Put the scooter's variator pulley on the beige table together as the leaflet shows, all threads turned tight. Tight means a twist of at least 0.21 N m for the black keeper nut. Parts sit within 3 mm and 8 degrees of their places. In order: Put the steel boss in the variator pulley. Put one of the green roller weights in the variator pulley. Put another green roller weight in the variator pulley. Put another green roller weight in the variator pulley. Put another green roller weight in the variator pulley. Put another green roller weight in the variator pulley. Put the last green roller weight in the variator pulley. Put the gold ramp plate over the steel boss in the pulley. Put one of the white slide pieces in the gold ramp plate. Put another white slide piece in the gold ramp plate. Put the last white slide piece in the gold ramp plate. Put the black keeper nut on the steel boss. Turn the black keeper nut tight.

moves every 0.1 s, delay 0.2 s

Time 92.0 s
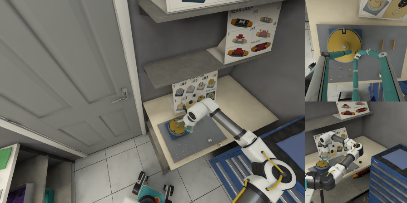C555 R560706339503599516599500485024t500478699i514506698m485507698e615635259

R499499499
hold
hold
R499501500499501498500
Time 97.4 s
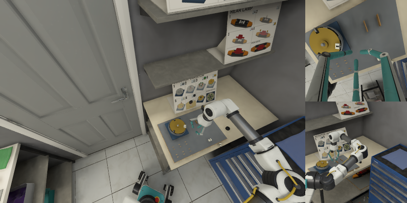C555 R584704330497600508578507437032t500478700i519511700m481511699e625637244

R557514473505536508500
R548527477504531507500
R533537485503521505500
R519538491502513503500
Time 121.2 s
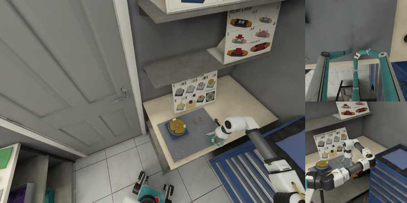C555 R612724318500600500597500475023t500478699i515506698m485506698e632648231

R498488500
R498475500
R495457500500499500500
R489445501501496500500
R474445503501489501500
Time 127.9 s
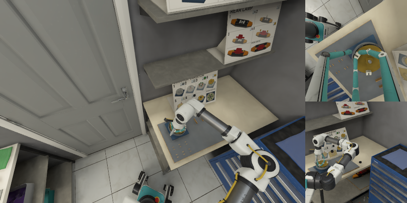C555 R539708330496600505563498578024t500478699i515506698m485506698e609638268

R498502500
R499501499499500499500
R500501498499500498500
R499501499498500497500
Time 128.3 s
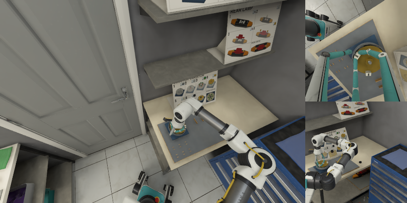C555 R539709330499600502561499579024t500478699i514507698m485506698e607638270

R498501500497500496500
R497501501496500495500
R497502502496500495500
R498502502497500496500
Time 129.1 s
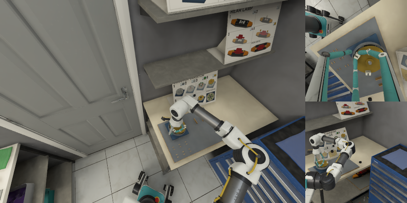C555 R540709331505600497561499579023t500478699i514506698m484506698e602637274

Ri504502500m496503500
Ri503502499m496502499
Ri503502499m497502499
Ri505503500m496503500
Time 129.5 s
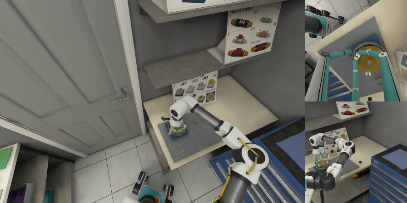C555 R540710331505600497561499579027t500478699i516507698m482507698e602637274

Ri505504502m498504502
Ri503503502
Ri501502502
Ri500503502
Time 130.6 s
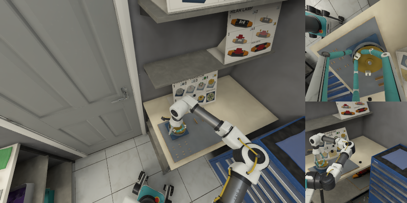C555 R540709331505600497561499579035t500478699i521515699m479512699e602637274

Ri505496501
R498500500i504495501
R498500501i501495501
R498500500500500500500i499497501
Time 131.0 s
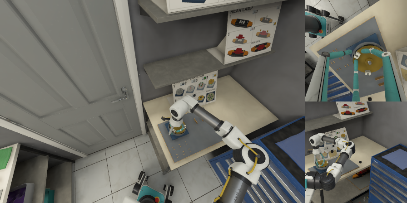C555 R540709331505600497561499579036t500478699i524511699m479512699e602637274

R498499498503500504500i496499500
R499498495506501508500i495502500
R501496492509501512500i495504499
R502494492509501513500i499504499
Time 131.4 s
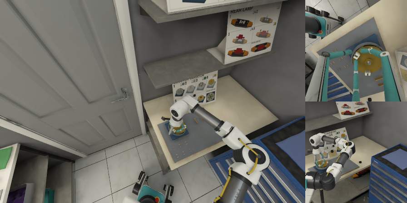C555 R539709331502600499562499579033t500478699i520510700m479512699e605638272

R501495493507501510500i502501500
Ri503499500
hold
Ri501500500
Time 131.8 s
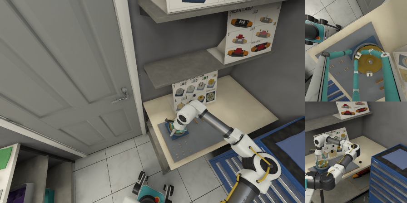C555 R539708329491599508563500578034t500478699i520513699m479512699e612641265

hold
hold
R504492500t500496500i502501500m498502500
R512485501500501499500
R530483504499503499500m499501500e511493485
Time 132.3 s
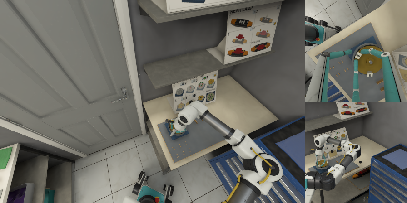C555 R539708329490599508563500578036t500476699i521513699m478512699e612641265

R547487506499504499500
R561493508498505499500
R569497508498506499500
R572499508498507498500
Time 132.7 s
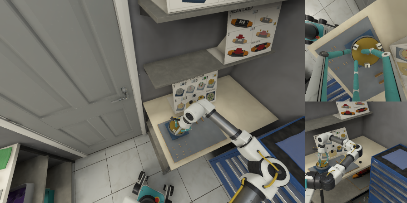C555 R552704331491599508565500576040t500474699i522513699m477513699e617639259

R573499508498507498500
R573499508498507497500e513504481
R573499508498506497500e511501482
R573499509498506497500
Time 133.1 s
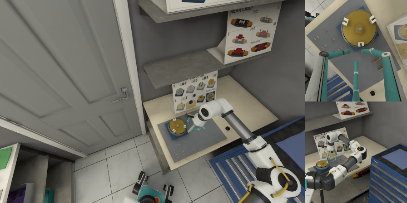C555 R575703334493600506571501571040t500474699i522513699m477513699e622641252

R573499508498506498500
R573499509498507498500
R573499509498507498500
R573498508499507497500
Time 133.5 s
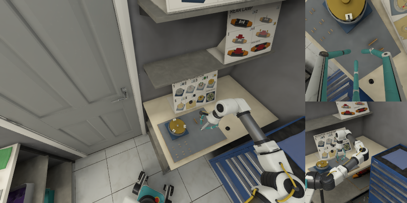C555 R598704336495600504575502566040t500474699i522513699m477513699e624641248

R573498508499507497500
R573499508499507497500
R573499508498507497500
R573500509498506497500
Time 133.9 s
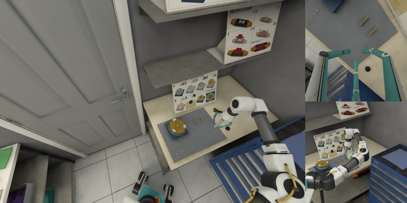C555 R621703339497600502580501560040t500474699i522513699m477513699e624642249

R571503508499506497500
R561518506499505497500
R549534505500505497500
R532545503
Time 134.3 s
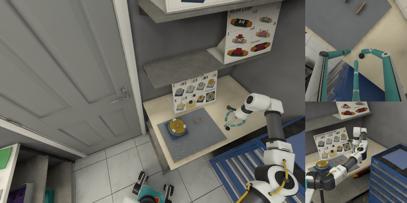C555 R644705342498600500584501554040t500474699i522513699m477513699e619643256

R518545502
R507532500
hold
hold
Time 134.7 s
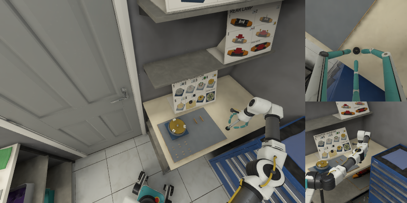C555 R653719343500600500585500552040t500474699i522513699m477513699e617650259

hold
hold
hold
hold
R498498498
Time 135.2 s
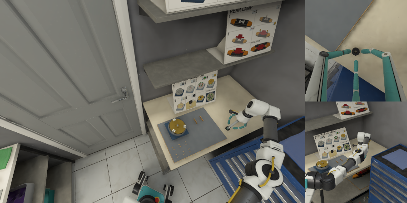C555 R653721343500600500585499552040t500474699i522513699m477513699e618651259

R497498497
hold
hold
R498498499
hold
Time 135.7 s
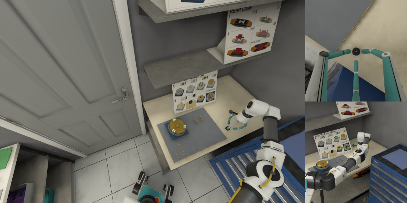C555 R653721342500600500585499552040t500474699i522513699m477513699e618650259

hold
hold
R498507499
R498514499
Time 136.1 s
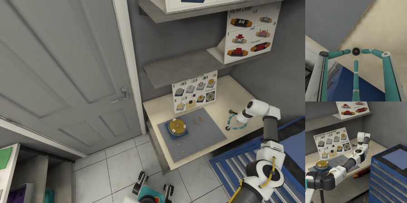C555 R653720343500600500585499552040t500474699i522513699m477513699e618650259

R498520499
R498520499
R498514499500500500500
hold
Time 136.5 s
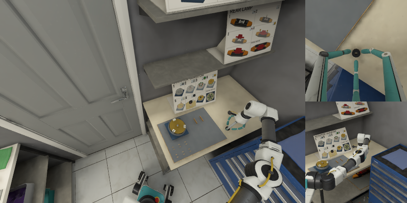C555 R653726343500600500585500552040t500474699i522513699m477513699e618653259

hold
hold
hold
Rt500502500i498499500m502499500
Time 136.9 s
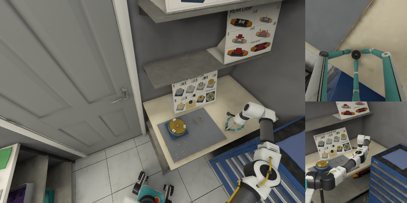C555 R653728343500600500585500552040t500474699i522513699m477513699e618654259

Rt500505500i497498500m504498500
Ri497498500m504498500
Rt500505500i497498500m504498500
Rt500505500i497498500m504498500
Rt500499500i497498500m504497500
Rt500503499i496497499m505497499
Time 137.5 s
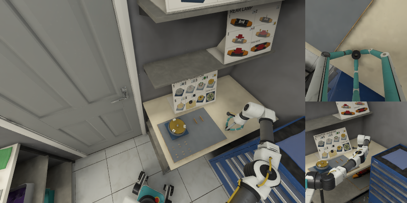C555 R653728343500600500585500552030t500479700i519511699m482511700e618654259

Rt500511496i487492495m513492495
Rt500519494i478488492m521488491
Rt500520494i477487491m524486490
R498496498
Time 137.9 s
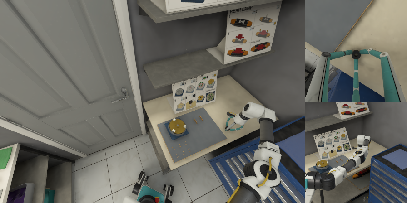C555 R653728343500600500585500552026t500481699i517510699m483510699e618654259

R498487498t500518494i477486491
R498474498
R496458499
R492445499500498500500
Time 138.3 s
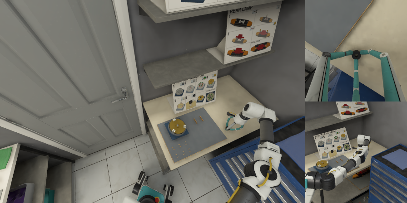C555 R653727342500600500585500552025t500482699i517511699m484510699e618653259

R481440499500494500500
R467443498500489500500
R450459497500484500500e505479489
R437476497499480500500e506487486
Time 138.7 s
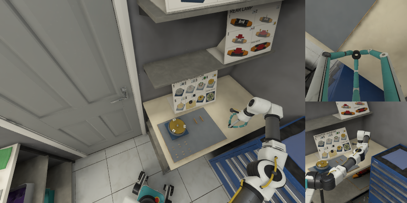C555 R650711343500600500584500555025t500482699i517511699m484510699e618645258

R428490497499477500500e505491489
R425496497499476500500e504498492
R424498497500475500500e501498499
R424498497500475501500
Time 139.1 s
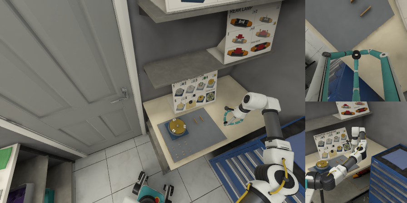C555 R631703342501600500570499571025t500482699i517511699m484510699e620640253

R424498498500475501500
R424498498500475501500
R424499498500475501500
R424499498499475501500
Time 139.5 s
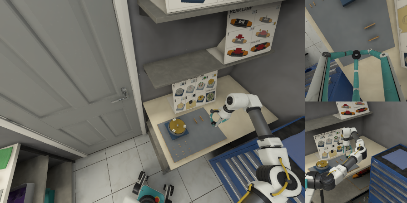C555 R608703343501600500548499587025t500482699i517511699m484510699e620640254

R424499497499475500500
R424499498500475500500
R424499498500475500500
R424499498500475501500e478496525
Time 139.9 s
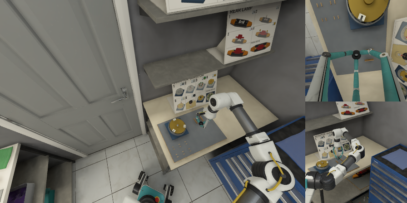C555 R585704342501600500523500597025t500482699i517511699m484510699e616640260

R426498497500476501500e476496526
R431498497500477501500t500517494i478485490
R443500498500481500500
R457503498500486500500
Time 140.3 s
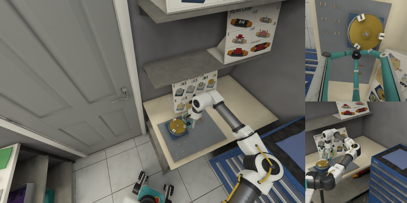C555 R562703342501600500496500600025t500482699i517510699m484510699e608638268

R474503499
R487501499500496501500
hold
R498499499
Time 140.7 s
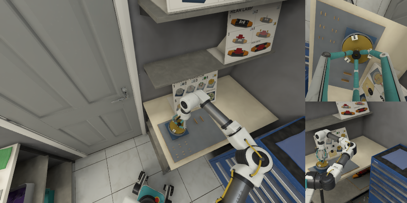C555 R549704341501600500481500598025t500482698i517510699m484510699e605638272

hold
hold
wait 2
R500499500
hold
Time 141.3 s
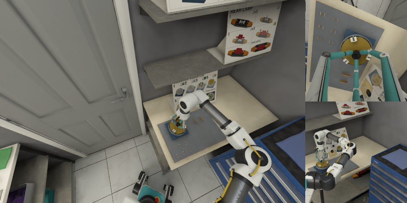C555 R549704341500600500480499598025t500482698i517510699m484510699e605639272

hold
hold
Rt500517495m524486490
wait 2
R498500499
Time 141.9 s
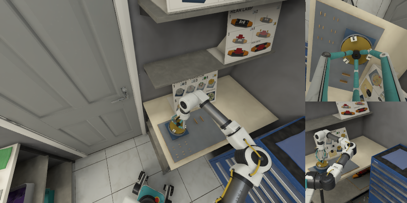C555 R549704341500600500480500598025t500482699i517510699m484510699e605639272

R498501498t500514496i481488492m520488491
R498502498t500511497i484491494m517490493
R498502499
R498502499m517491494
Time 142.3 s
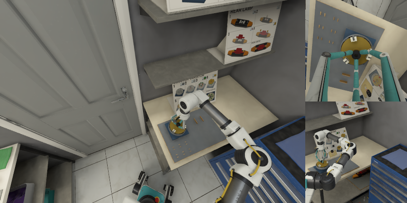C555 R549705341500600500480500598026t500481699i517510699m484510699e605639272

R498502499
R498501499500500499500t500512497i484489494m519489493
Rt500514496i481487492m521487491
Rt500516495i479486491m523486490
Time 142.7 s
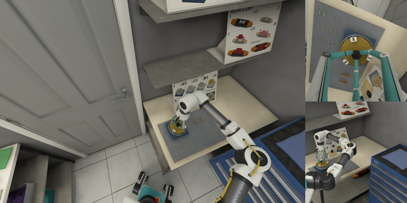C555 R549706341500600501481499598026t500482699i517511699m483511699e605639272

Ri478486490m525485489
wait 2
R499499498500513500500
R499499498500528500500
R498499499500546500500
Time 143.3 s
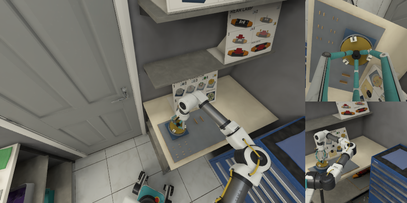C555 R549706341500600501481500598025t500482699i517510698m484510699e604639272

R498499499500559500500
R498500499500568500500i476487491m523484490e499494499
R498500499500572500500
R499499499500573500500
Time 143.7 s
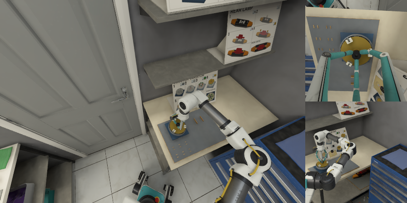C555 R549706341501600500528500596025t500482699i517510699m484511699e604638272

R499499499500573500500
R499499499500573500500
R499500499500574499500m522483490e499492498
R499500499500574499500
